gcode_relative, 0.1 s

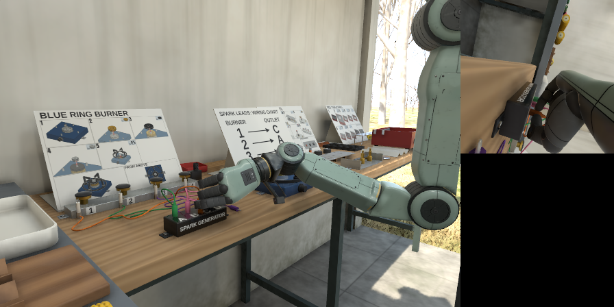R 617 100 911, 93 -1 -37, 4 100 8, 2, tips 22 39 129, 25 68 131, 8 54 76, -13 52 68. Camera 381 761 1152, 22 -96 -17, -97 -22 0

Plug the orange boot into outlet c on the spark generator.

G91 G1 X-1.4 Y0.2 Z3.1 A0.0 B1.7 C0.0 S7.9
M100 (thumb) -0.2 -3.3 0.0
M100 (index) -0.5 4.5 -0.5
M100 (middle) 0.0 -0.2 1.7
M100 (ring) 0.0 -0.8 1.1
